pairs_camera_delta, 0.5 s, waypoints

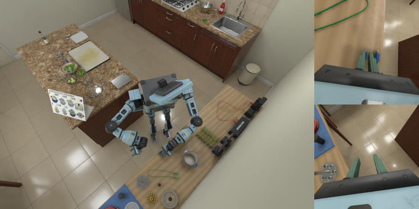R -239 461 1472, -57 62 54, -38 -78 49, 40. L 57 513 1567, -48 70 53, -62 -70 35, 10. Base. Camera 1643, -2 -52 -85

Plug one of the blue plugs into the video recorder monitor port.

R: position x=+0 y=+0 z=+0 | L: position x=+10 y=+14 z=+0 rotation rx=-3.3 ry=+2.7 rz=-1.5 grip=+1 | base forward=+0 left=+0 turn_left=+0.0
